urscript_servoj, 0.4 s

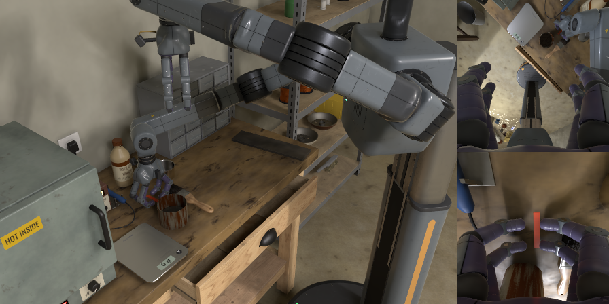R joints 57 22 -57 40 -124 78 -33, 753 -211 882, 0 0 -100, -70 -71 0, 22, tips 22 -21 156, 22 21 156, -22 21 156, -22 -21 156. L joints 124 21 -107 70 -59 97 -43, 617 -3 1407, 0 0 -100, 0 -100 0, 151, tips 22 88 176, 22 -88 176, -22 -88 176, -22 88 176. Torso joints 814. Camera 583 1065 1889, -7 -84 -54, -99 10 -2
servoj([0.9881, 0.3844, -0.9945, 0.6999, -2.1628, 1.3566, -0.5706]) # right
rq_move(217) # right
set_thumb([0.022, -0.021, 0.156]) # right
set_index([0.022, 0.021, 0.156]) # right
set_middle([-0.022, 0.021, 0.156]) # right
set_ring([-0.022, -0.021, 0.156]) # right
servoj([2.1584, 0.3581, -1.8691, 1.2199, -1.0339, 1.6945, -0.7582]) # left
rq_move(0) # left
set_thumb([0.022, 0.088, 0.176]) # left
set_index([0.022, -0.088, 0.176]) # left
set_middle([-0.022, -0.088, 0.176]) # left
set_ring([-0.022, 0.088, 0.176]) # left
set_torso([0.814])

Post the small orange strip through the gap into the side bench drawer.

servoj([0.9879, 0.3634, -0.9958, 0.6557, -2.1655, 1.3327, -0.5872]) # right
set_middle([-0.022, 0.021, 0.155]) # right
servoj([2.1572, 0.3570, -1.8695, 1.2170, -1.0338, 1.6947, -0.7600]) # left
